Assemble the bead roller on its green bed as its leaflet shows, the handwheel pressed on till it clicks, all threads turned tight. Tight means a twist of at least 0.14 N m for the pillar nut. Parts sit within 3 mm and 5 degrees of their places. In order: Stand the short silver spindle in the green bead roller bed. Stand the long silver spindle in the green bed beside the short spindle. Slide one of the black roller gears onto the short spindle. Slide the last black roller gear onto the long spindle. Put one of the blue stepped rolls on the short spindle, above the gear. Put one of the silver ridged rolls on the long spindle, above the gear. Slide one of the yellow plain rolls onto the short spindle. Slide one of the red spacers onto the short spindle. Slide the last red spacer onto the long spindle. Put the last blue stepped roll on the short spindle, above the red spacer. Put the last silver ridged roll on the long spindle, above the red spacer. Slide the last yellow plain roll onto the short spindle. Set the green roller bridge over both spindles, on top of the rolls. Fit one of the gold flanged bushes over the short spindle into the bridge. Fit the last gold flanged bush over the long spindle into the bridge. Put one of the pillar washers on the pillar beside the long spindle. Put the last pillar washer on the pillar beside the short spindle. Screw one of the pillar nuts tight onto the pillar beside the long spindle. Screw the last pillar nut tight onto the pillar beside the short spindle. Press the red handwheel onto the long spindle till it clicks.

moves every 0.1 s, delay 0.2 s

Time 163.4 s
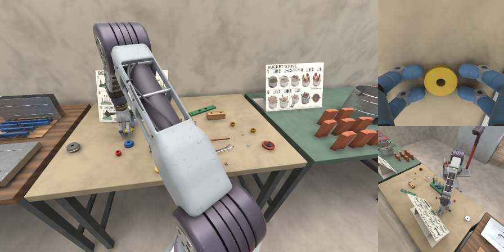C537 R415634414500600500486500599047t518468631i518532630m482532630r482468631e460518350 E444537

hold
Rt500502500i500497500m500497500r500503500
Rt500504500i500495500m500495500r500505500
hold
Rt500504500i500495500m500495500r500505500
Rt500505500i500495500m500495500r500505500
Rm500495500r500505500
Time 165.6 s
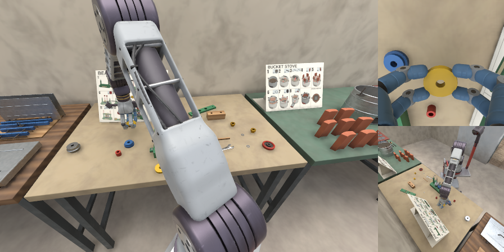C537 R428614407500600500486500599031t519475630i518523630m482523630r482475630e471500340 E444537

R548465476
R549466476
R549468475
R550470474
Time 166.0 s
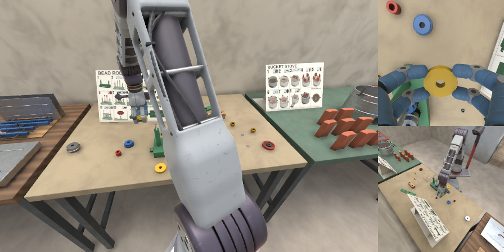C537 R448599397500600500486500599031t519475630i518523630m482523630r482475630e486485326 E444537

R551471474
R550473475
R545478478
R537484482
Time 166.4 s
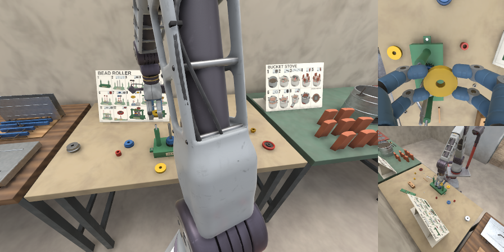C537 R469587386500600500486500599031t519475630i518523630m482523630r482475630e499476310 E444537

R525492487
R514498493
R505500498
hold
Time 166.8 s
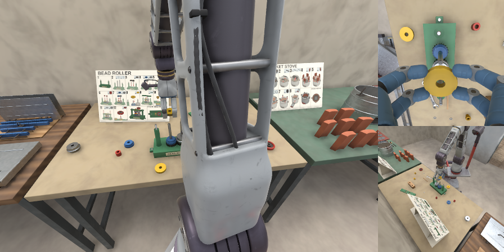C537 R480583380500600500486500599031t519475630i518523630m482523630r482475630e504473302 E444537

R500500500
hold
R499502500
R497508500
R495515501
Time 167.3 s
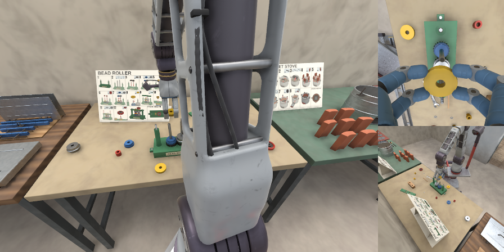C537 R481583380500600500486500599031t519475630i518523630m482523630r482475630e504473302 E444537

R493523501
R492525501
R494523500
R498517500
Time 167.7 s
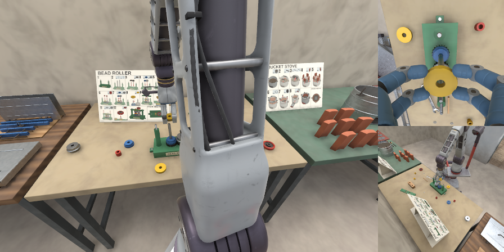C537 R478592380500600500486500599031t519475630i518523630m482523630r482476630e502475307 E444537

R500515500
R501517500
R502525499
R502530499
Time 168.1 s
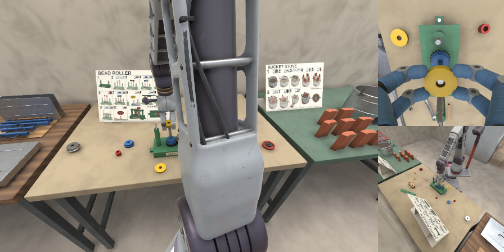C537 R477599380500600500486500599031t519475630i518523630m482523630r482476630e500476311 E444537

R501534500
R501532500
R500525500
R500515500
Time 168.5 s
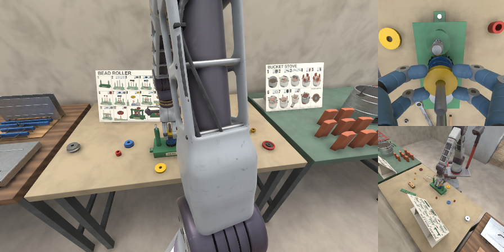C537 R478613380500600500486500599031t519475630i518523630m482523630r482476630e498480320 E444537

R500507500
hold
hold
Rt500503499i500493497m500492497r500509497
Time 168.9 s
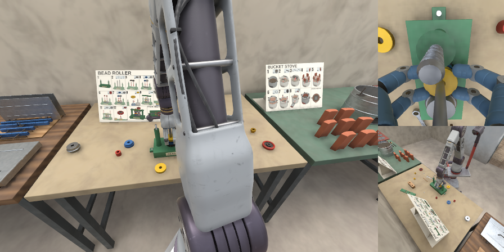C537 R478617380500600500486500599031t519475630i518523630m482523630r482476630e497481323 E444537

Rt500501500i500499500m500499500r500502500
Rt500499500i500501500m500501500r500499500
hold
Rt500498500i500501500m500501500r500499500
Ri500502500m500501500r500499500
Rt500496500i500505500m500505500r500495500
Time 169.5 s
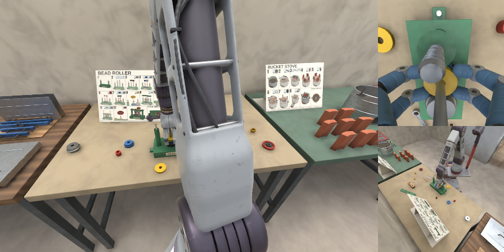C537 R478617380500600500486500599034t519474630i518524630m482525631r482474631e497481323 E444537

Rt500494500i500507500m500507500r500492500
Ri500506500r500494500
Rr500497500
Ri500502500
R500499500
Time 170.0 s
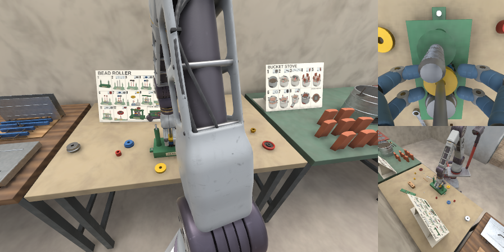C537 R478617380500600500486500599047t519468630i518531630m482531631r482468631e497481323 E444537

R500497500
R500491500
R498482499
R493471498
R482467497500499500500
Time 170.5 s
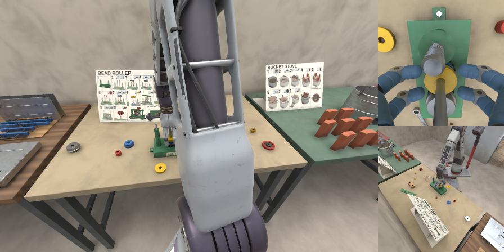C537 R478614380500600500486500599048t519468630i518532630m482532631r482468631e498480320 E444537

R464473494500497500500
R448484491500496500500
R439494490500495500500
R436503489500495501500
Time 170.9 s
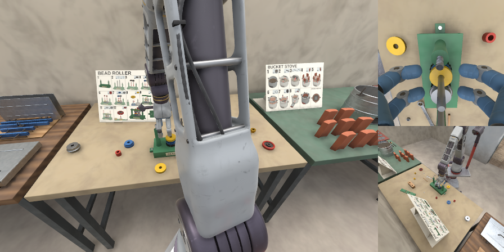C537 R467603378500600500483500599048t519468630i518532630m482532631r482468631e495478313 E444537

R435511489500495501500
R437515489500495501500
R438520490499495501500
R442523490500495501500
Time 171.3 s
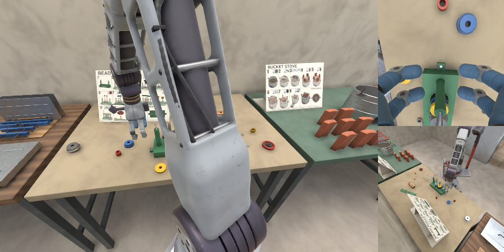C537 R441605374500600501476500597048t519468630i518532630m482532631r482468631e482482316 E444537

R449526491500496500500
R461524493500497501500
R477520497
R490513498500499501500
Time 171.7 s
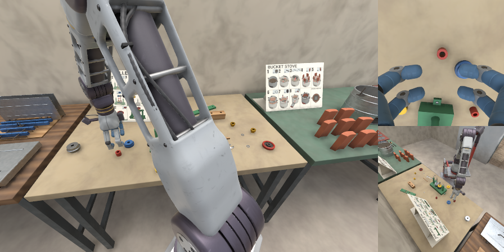C537 R418614370501600500470500595048t519468630i518532630m482532631r482468631e467490320 E444537

R497506499
hold
hold
hold
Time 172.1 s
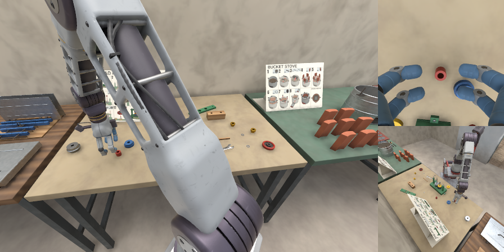C537 R413619369500600500469500595048t519468630i518532630m482532631r482468631e464492322 E444537

R500508500t500501500i500499500m500499500r500501500
R500516499t500504500i500496500m500495500r500505500
R500524499t500505500i500495500
R500526499i500495500m500495500r500505500
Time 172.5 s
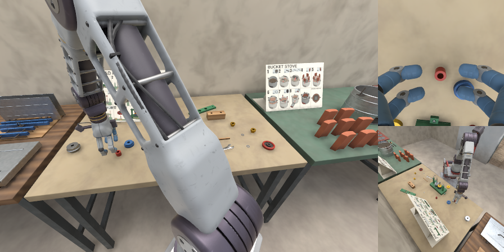C537 R413621369500600500469500595047t519468630i518532630m482531631r482468631e463493323 E444537

R500525500i500499499m500499499r500502499
R500518500t500504499i500495498m500495498r500505498
R500510500t500499500i500500501m500499500r500501500
Rt500502500i500495499m500495499r500505499
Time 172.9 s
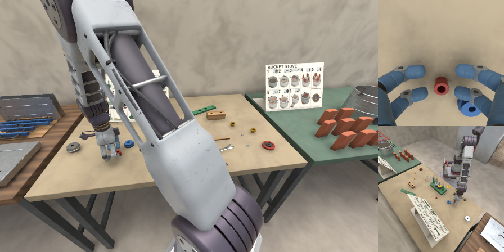C537 R413631369500600500469500595038t519473630i518527630m482527630r482473630e459498326 E444537

R500500500t500499501i500501501m500501501r500499501
Rt500501501
Ri500499501m500499501r500501501
Rt500505500i500495500m500495500r500505500
Rt500508500i500491500m500491500r500509500
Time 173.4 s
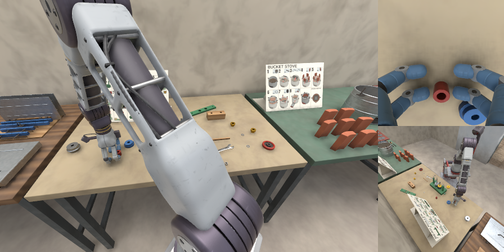C537 R413633369500600500469500595035t519474631i518525630m482525630r482475630e459498327 E444537

Rt500510500i500495500m500495500r500505500
Rt500503500i500495500m500495500r500505500
Rt500501500i500496500m500501500r500499500
Rt500501500r500499500
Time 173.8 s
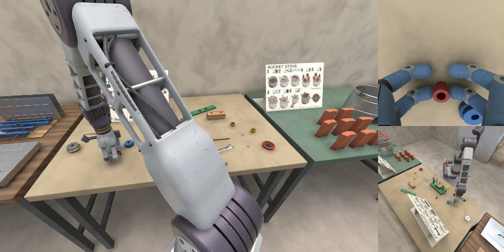C537 R413633369500600500469500595019t519483631i518518630m482518631r482481631e459498327 E444537

Rt500503500m500501500r500499500
Rt500500499i500498499m500497499r500503499
Rt500504497i500492496m500489496r500511496
Rt500508494i500485491m500482491r500518491
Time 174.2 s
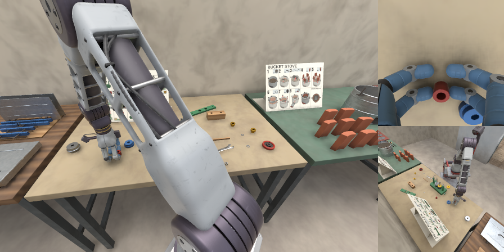C537 R413633369500600500469500595014t519484631i518515630m482519631r482481631e459498327 E444537

Rt500512493i500482489m500479488r500521488
Rt500508495i500488493
Rt500503499i500496499m500482490r500518490
R500499500t500495505i500511507m500498501r500503501
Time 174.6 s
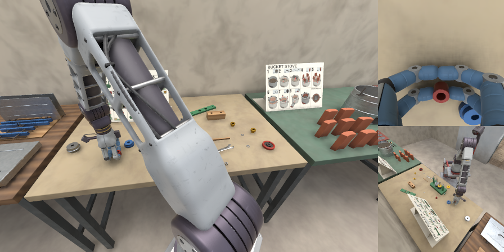C537 R413633369500600500469500595000t519491626i518504624m482517630r482483630e459498327 E444537

R500493500m500497501
R501485501i500510505r500504500
R509472502500501500500m500495499r500505499
R520461503500502500500r500506498
R533455505500503500500m500494497
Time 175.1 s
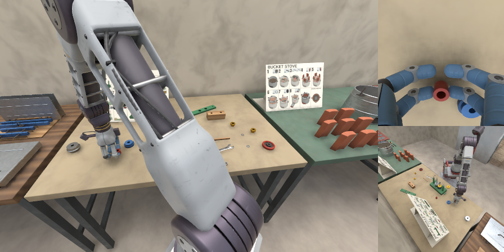C537 R415627369500600500469500595011t519486631i518514630m482518632r482482632e462495324 E445537

R542455507500503500500m500493497r500507497
R549456509500504499500
R552458509500504499500m500492496r500508496
R553461509500504499500
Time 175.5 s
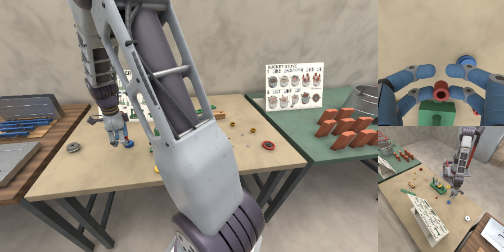C537 R431608372499600500474499597012t519486631i518514630m482517632r482483632e478483317 E444537

R554462509499505499500r500509496
R555464510499505499500m500491495r500509495
R555465510500505499500r500510495
R551468509500504499500m500490495
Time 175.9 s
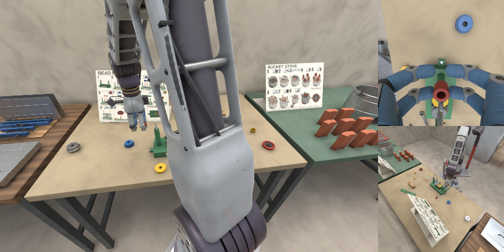C537 R454592376499600500480500598012t519486631i518514630m482517632r482483632e494476308 E444537

R544473508500503499500r500510495
R531482506500503499500m500490495r500511494
R519489504m500489495
R509495502m500489494
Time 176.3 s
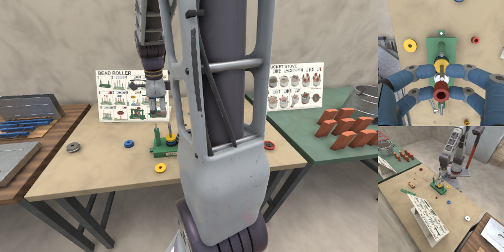C537 R472580379500600500485500599012t519486631i518514630m482517632r482483632e502473301 E444537

R503498501500500500500m500488494r500512494
hold
Rm500488494
R499501500m500487493r500513493
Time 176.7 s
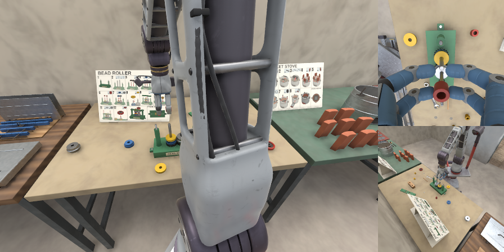C537 R474579379500600500486500599012t519486631i518514630m482517631r482483631e503473300 E444537

R499507500
R499514500
R499522500m500486493r500514493
R498528500
R498528500r500515492
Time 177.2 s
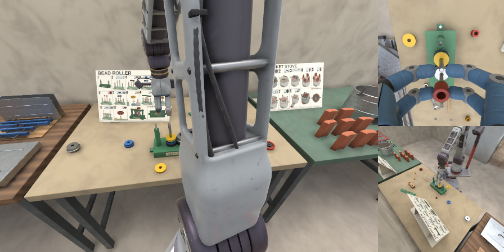C537 R474583379500600500486500599012t519486631i518514630m482517631r482483631e502474303 E444537

R499525500m500485492
R499518500
R500515500
R501517500m500484492r500516491
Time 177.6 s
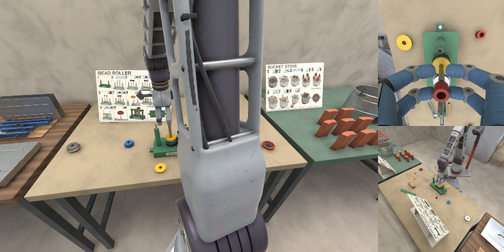C537 R474594379500600500486500599012t519486631i518514630m482517631r482483631e500475309 E444537

R503525500
R502531500
R501533500m500483491r500517491
R501527500
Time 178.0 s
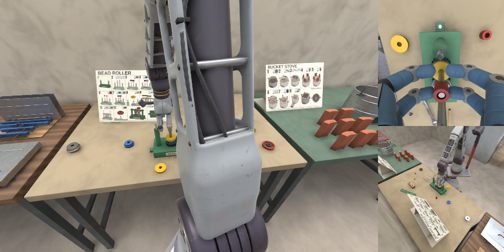C537 R474603379500600500486500599012t519486631i518514630m482517631r482483631e498478314 E444537

R501519499
R500509500m500482490r500518490
hold
hold
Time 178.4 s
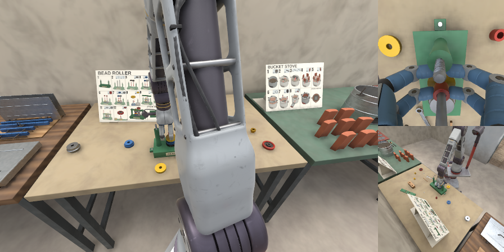C537 R474613379500600500486500599012t519486631i518514630m482517631r482483631e496480320 E444537

Rm500481490r500519490
Rt500498500i500503500m500483490r500517490
Rt500494500i500506500m500487491r500513491
Rt500491500i500509500m500491492r500509492
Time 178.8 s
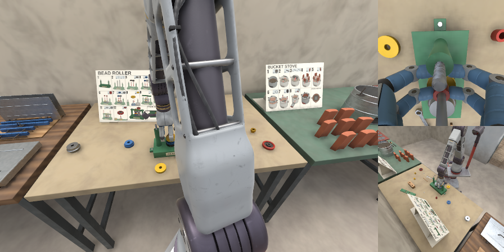C537 R474613379500600500486500599013t519485631i518515630m482517631r482483631e496480320 E444537

Rt500490500i500510500m500495492r500505492
Ri500507500m500497494r500503494
Rm500498496r500502496
Rm500499498r500500498
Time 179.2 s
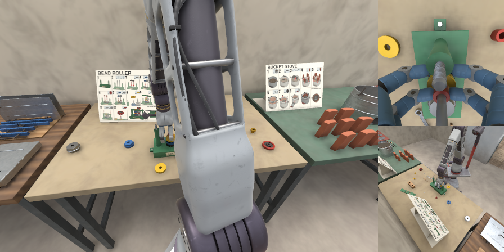C537 R474613379500600500486500599033t519475631i518525631m482517627r482483627e496480320 E444537

Rm500501500r500499500
Rm500502501r500498501
Rm500503502r500497502
Rm500504503r500496502
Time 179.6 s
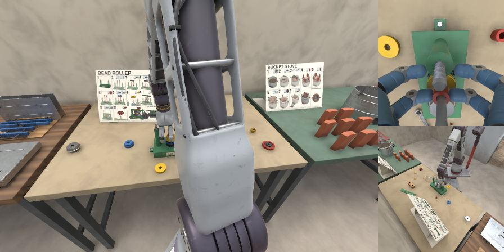C537 R474613379500600500486500599036t519474631i518526631m482519626r482481626e496480320 E444537

Rm500506503r500495503
Rm500505503r500495503
R500499500
R500498500
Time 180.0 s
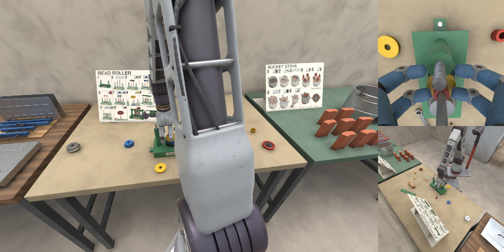C537 R474613379500600500486500599036t519474631i518526631m482524630r482476629e496480320 E444537

R500494500
R500487500
R500474500
R500462500
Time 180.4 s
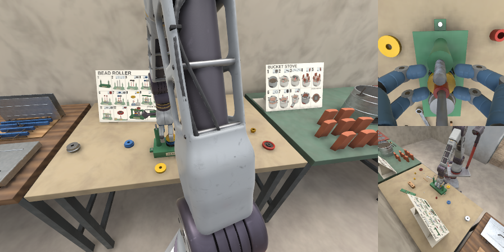C537 R474611379500600500486500599036t519474631i518526631m482525630r482474630e497479318 E444537

R499451503
R497447506
R495455511
R492469516
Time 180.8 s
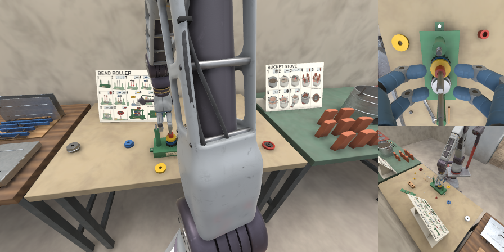C537 R474592381500600500486500599036t519474631i518526631m482525630r482474630e501475307 E444537

R489491523
R487510527
R486531530
R485542531
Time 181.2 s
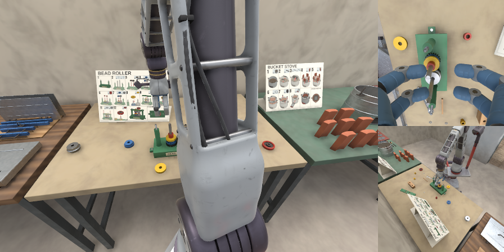C537 R469586390500600500486500599036t519474631i518526631m482525630r482474630e498477312 E444537

R485551530
R487552527
R489548523
R491540519
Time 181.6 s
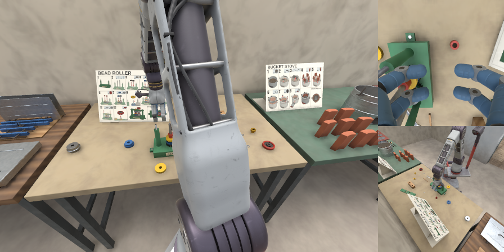C537 R464606402500600499486501599036t519474631i518526631m482525630r482474630e491487331 E444537

R494528512
R497517507
R499507503
hold
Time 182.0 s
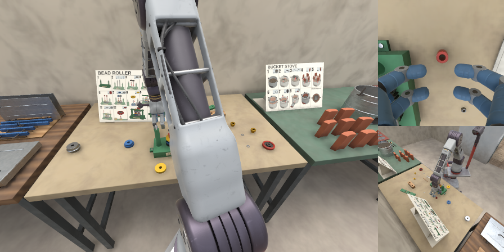C537 R461618407500600500486500599036t519474631i518526631m482525630r482474630e487494340 E444537

hold
R500507499
R499514499
R499523499
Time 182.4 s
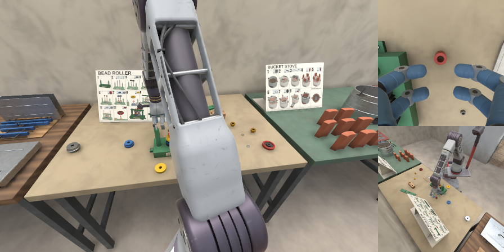C537 R461620408500600500486500599036t519474631i518526631m482525630r482474630e487495341 E444537

R500526500
R500524500
R500517500
R500510500
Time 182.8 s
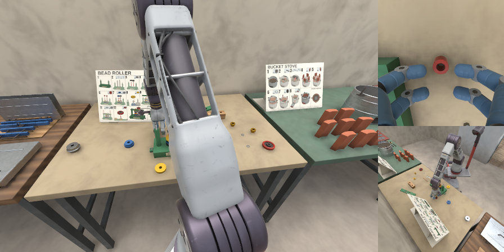C537 R461630408500600500486500599036t519474631i518526631m482525630r482474630e485499346 E444537

hold
hold
hold
Rt500506500i500497500m500497500r500503500
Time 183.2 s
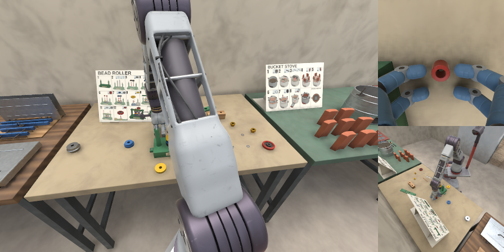C537 R461632408500600500486500599036t519474631i518526631m482525630r482474630e484501347 E444537

Rt500507500i500493500m500493500r500507500
Ri500490500m500490500r500510500
Ri500495500m500495500r500505500
Rt500501500i500495500m500495500r500505500
Rt500501500i500499500m500497500r500503500
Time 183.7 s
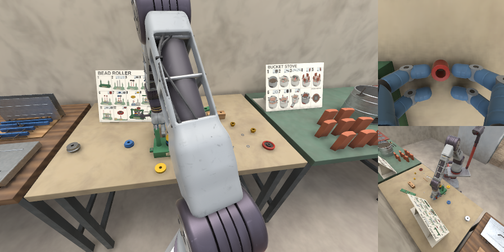C537 R461632408500600500486500599023t519480631i518519631m482519631r482481631e484501347 E444537

Rt500498500m500499500r500501500
Rt500503497i500492496m500493496r500507496
Rt500508495i500485491m500486492r500513492
Rt500512493i500480488m500482489r500518489
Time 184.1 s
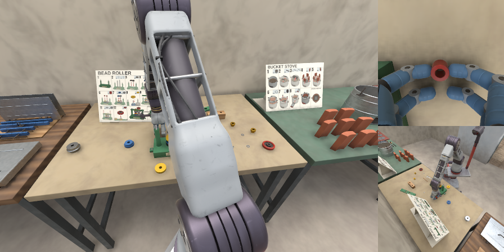C537 R461632408500600500486500599022t519480631i518518631m482516630r482484630e484501347 E444537

R500497500i500483490r500513493
R500491500t500514494i500480490m500489495r500511495
R501481499i500481490m500491496r500509496
R502469498t500512495i500483491m500492497r500507497
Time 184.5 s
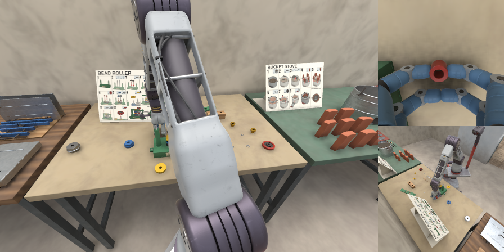C537 R461631408500600500486500599018t519481629i518515629m482506625r482494625e485500346 E444537

R506457496t499509496i500486493m500496498r500504499
R512449493t499506497i500489495m500499500r500501501
R520447488t499505498i500491496m500501501r500499501
R526449483t500504498i500493497m500502501r500497502
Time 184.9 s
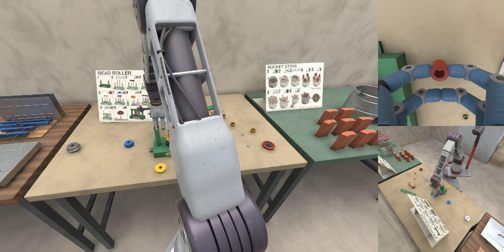C537 R462617406500600500486500599017t519482630i518515631m482506627r482494626e489491337 E444537

R532454479t500503499i500494498m500503502r500497502
R537459476i500495498m500503502r500497502
R541465474t500502499i500496499m500503502r500497502
R543470472m500503501r500497501
